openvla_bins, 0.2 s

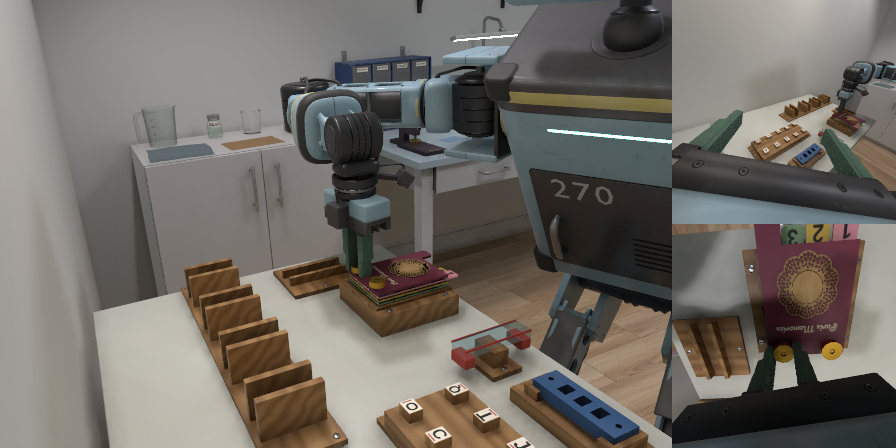R 36 67 900, 5 93 35, 57 26 -78, 24. L 403 10 386, -95 9 30, 28 -19 94, 110. Base. Camera 451, -6 -94 -35

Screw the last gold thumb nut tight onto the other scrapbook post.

128 129 129 131 205 157 0 128 128 128 128 128 128 255 128 128 128
